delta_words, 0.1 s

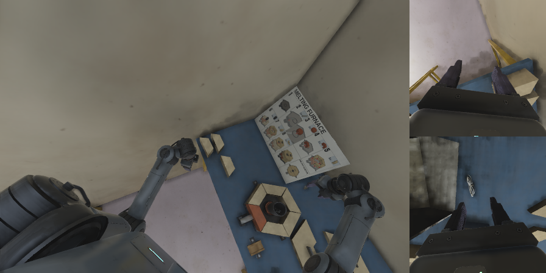R 540 799 77, -1 100 -1, 63 0 -77, 55. L -75 806 219, 0 100 0, 27 0 96, 70. Base. Camera 878, 0 91 41, 100 0 0

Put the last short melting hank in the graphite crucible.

R down 21 cw 1 L right 0 B500500500
